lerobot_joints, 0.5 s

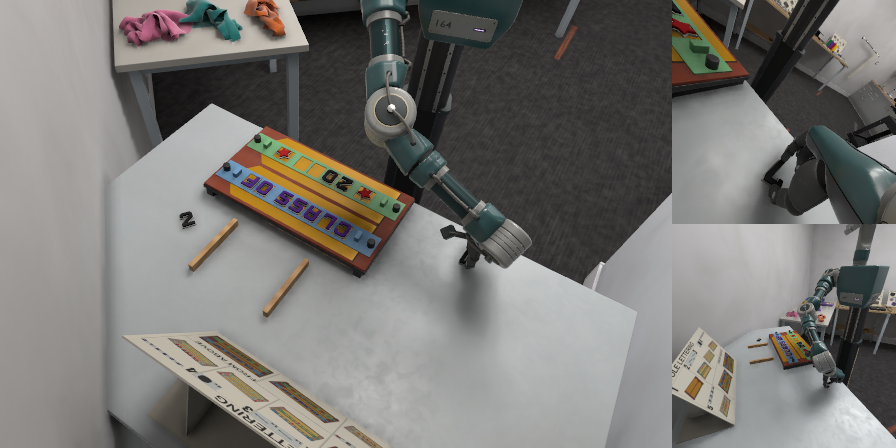R joints 59 -9 -90 47 95 -92 -122, 410 151 -17, 1 -1 -100, -100 2 -1, 22, tips 15 21 124, 15 73 125, 6 44 65, -10 41 58, -21 40 52. Torso joints 856. Base. Camera 1084 -85 886, -60 -7 -79, -20 98 6
{"j1.pos": 58.9, "j2.pos": -9.3, "j3.pos": -90.2, "j4.pos": 46.9, "j5.pos": 94.9, "j6.pos": -92.4, "j7.pos": -122.4, "grip.pos": 23, "thumb_x.pos": 15.2, "thumb_y.pos": 21.0, "thumb_z.pos": 124.0, "index_x.pos": 15.2, "index_y.pos": 72.7, "index_z.pos": 124.9, "middle_x.pos": 6.3, "middle_y.pos": 43.9, "middle_z.pos": 65.3, "ring_x.pos": -9.6, "ring_y.pos": 40.6, "ring_z.pos": 57.6, "little_x.pos": -21.2, "little_y.pos": 39.8, "little_z.pos": 52.5, "t1.pos": 855.9, "forward.pos": 0.0, "left.pos": 0.0, "turn_left.pos": 0.0}

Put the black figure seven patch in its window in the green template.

{"j1.pos": 63.7, "j2.pos": -3.1, "j3.pos": -87.6, "j4.pos": 61.5, "j5.pos": 98.8, "j6.pos": -94.9, "j7.pos": -113.1, "grip.pos": 8, "thumb_x.pos": 15.2, "thumb_y.pos": 32.0, "thumb_z.pos": 122.0, "index_x.pos": 16.3, "index_y.pos": 62.1, "index_z.pos": 123.0, "middle_x.pos": 6.3, "middle_y.pos": 45.0, "middle_z.pos": 62.6, "ring_x.pos": -10.6, "ring_y.pos": 41.7, "ring_z.pos": 56.2, "little_x.pos": -21.2, "little_y.pos": 40.7, "little_z.pos": 51.2, "t1.pos": 856.2, "forward.pos": 0.0, "left.pos": 0.0, "turn_left.pos": 0.0}
